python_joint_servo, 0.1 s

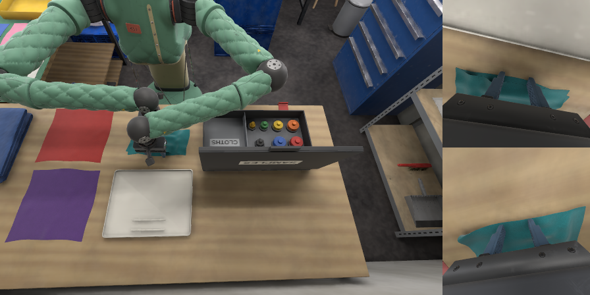R joints 96 21 -95 112 94 -85 92, 629 93 14, 0 0 -100, 3 100 0, 48. L joints 95 38 -94 106 93 -87 -112, 747 94 13, 0 0 -100, -2 -100 0, 48. Torso joints 442. Base. Camera 1092 320 825, -42 5 -91, 2 100 4
right.servo_j([1.682, 0.373, -1.657, 1.954, 1.642, -1.491, 1.607])
right.gripper.move(0.048)
left.servo_j([1.657, 0.656, -1.647, 1.854, 1.621, -1.527, -1.963])
left.gripper.move(0.048)
torso.move(0.442)
base.move(0.000, 0.000, 0.000)

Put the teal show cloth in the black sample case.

right.servo_j([1.681, 0.372, -1.658, 1.952, 1.642, -1.491, 1.606])
right.gripper.move(0.040)
left.servo_j([1.656, 0.655, -1.647, 1.851, 1.622, -1.525, -1.965])
left.gripper.move(0.040)
